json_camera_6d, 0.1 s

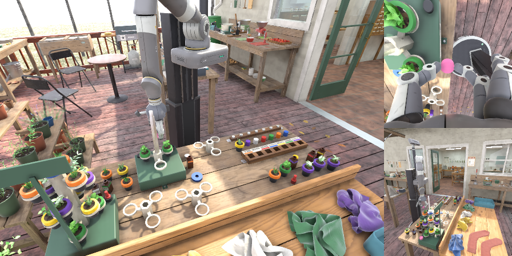R -171 25 1048, 3 84 55, -32 -51 80, 28, tips 0 -28 175, 30 104 172, 0 24 177, -30 100 174. Base. Camera 1520, -2 -83 -55
{"arm": {"position": [-0.171, 0.025, 1.048], "rotation": [-0.946, 0.202, -0.252, -0.321, -0.511, 0.797], "gripper": 0.028, "thumb": [0.000, -0.028, 0.175], "index": [0.030, 0.104, 0.172], "middle": [0.000, 0.024, 0.177], "ring": [-0.030, 0.100, 0.174]}, "base": [0.000, 0.000, 0.000]}

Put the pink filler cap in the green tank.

{"arm": {"position": [-0.209, 0.029, 1.034], "rotation": [-0.983, 0.123, -0.138, -0.183, -0.539, 0.822], "gripper": 0.014, "thumb": [0.000, -0.019, 0.173], "index": [0.030, 0.100, 0.174], "middle": [0.000, 0.011, 0.173], "ring": [-0.030, 0.096, 0.176]}, "base": [0.000, 0.000, 0.000]}
